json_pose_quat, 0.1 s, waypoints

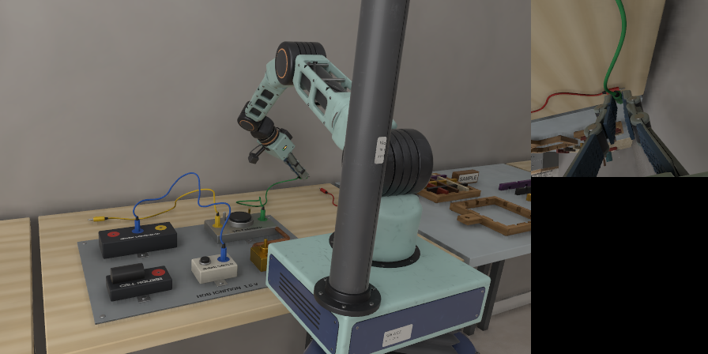R 701 -264 77, 10 -71 -70, 99 12 3, 11. Base. Camera -506 491 524, 84 -44 -31, -44 -89 6
{"arm": {"position": [0.701, -0.264, 0.077], "rotation": [0.297, 0.616, 0.686, -0.248], "gripper": 0.011}, "base": [0.000, 0.000, 0.000]}

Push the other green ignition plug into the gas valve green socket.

{"arm": {"position": [0.656, -0.233, 0.139], "rotation": [0.230, 0.665, 0.688, -0.179], "gripper": 0.001}, "base": [0.000, 0.000, 0.001]}
